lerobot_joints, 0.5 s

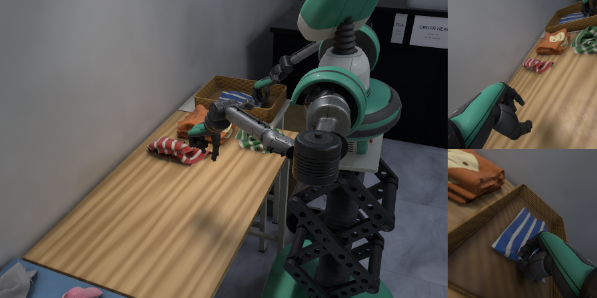R joints 43 94 -74 103 61 -19 33, 418 -480 29, 0 0 -100, 100 -3 0, 1, tips 14 44 122, 20 59 125, 5 59 125, -13 56 122, -27 58 109. L joints 63 103 -59 140 88 -48 11, 364 262 232, 0 0 -100, -86 51 0, 22, tips 15 -21 124, 15 -72 126, 6 -44 74, -10 -40 66, -22 -39 60. Torso joints 280. Base. Camera -95 1291 978, 31 -78 -55, -94 -35 -3
{"right_j1.pos": 42.8, "right_j2.pos": 93.7, "right_j3.pos": -73.9, "right_j4.pos": 102.7, "right_j5.pos": 60.7, "right_j6.pos": -19.4, "right_j7.pos": 33.2, "right_grip.pos": 1, "right_thumb_x.pos": 13.9, "right_thumb_y.pos": 43.7, "right_thumb_z.pos": 121.9, "right_index_x.pos": 20.1, "right_index_y.pos": 59.3, "right_index_z.pos": 125.2, "right_middle_x.pos": 4.6, "right_middle_y.pos": 59.4, "right_middle_z.pos": 124.9, "right_ring_x.pos": -12.8, "right_ring_y.pos": 55.8, "right_ring_z.pos": 121.7, "right_little_x.pos": -27.3, "right_little_y.pos": 57.6, "right_little_z.pos": 109.0, "left_j1.pos": 63.5, "left_j2.pos": 102.6, "left_j3.pos": -59.1, "left_j4.pos": 140.0, "left_j5.pos": 87.8, "left_j6.pos": -48.5, "left_j7.pos": 11.1, "left_grip.pos": 23, "left_thumb_x.pos": 14.8, "left_thumb_y.pos": -21.4, "left_thumb_z.pos": 124.1, "left_index_x.pos": 15.4, "left_index_y.pos": -72.4, "left_index_z.pos": 125.5, "left_middle_x.pos": 6.1, "left_middle_y.pos": -43.7, "left_middle_z.pos": 74.3, "left_ring_x.pos": -9.8, "left_ring_y.pos": -40.2, "left_ring_z.pos": 66.1, "left_little_x.pos": -21.6, "left_little_y.pos": -39.0, "left_little_z.pos": 59.6, "t1.pos": 280.2, "forward.pos": 0.0, "left.pos": 0.0, "turn_left.pos": 0.0}

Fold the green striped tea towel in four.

{"right_j1.pos": 42.6, "right_j2.pos": 94.8, "right_j3.pos": -74.1, "right_j4.pos": 103.7, "right_j5.pos": 60.3, "right_j6.pos": -19.1, "right_j7.pos": 33.8, "right_grip.pos": 26, "right_thumb_x.pos": 14.9, "right_thumb_y.pos": 24.7, "right_thumb_z.pos": 123.9, "right_index_x.pos": 21.1, "right_index_y.pos": 68.5, "right_index_z.pos": 125.2, "right_middle_x.pos": 3.7, "right_middle_y.pos": 68.8, "right_middle_z.pos": 125.0, "right_ring_x.pos": -12.8, "right_ring_y.pos": 69.1, "right_ring_z.pos": 121.7, "right_little_x.pos": -27.7, "right_little_y.pos": 70.9, "right_little_z.pos": 109.0, "left_j1.pos": 63.5, "left_j2.pos": 102.6, "left_j3.pos": -59.1, "left_j4.pos": 140.0, "left_j5.pos": 87.8, "left_j6.pos": -48.5, "left_j7.pos": 11.1, "left_grip.pos": 23, "left_thumb_x.pos": 14.9, "left_thumb_y.pos": -21.2, "left_thumb_z.pos": 124.2, "left_index_x.pos": 15.3, "left_index_y.pos": -72.5, "left_index_z.pos": 125.5, "left_middle_x.pos": 6.1, "left_middle_y.pos": -43.7, "left_middle_z.pos": 74.1, "left_ring_x.pos": -9.9, "left_ring_y.pos": -40.3, "left_ring_z.pos": 66.0, "left_little_x.pos": -21.4, "left_little_y.pos": -39.0, "left_little_z.pos": 59.7, "t1.pos": 280.2, "forward.pos": 0.0, "left.pos": 0.0, "turn_left.pos": 0.0}
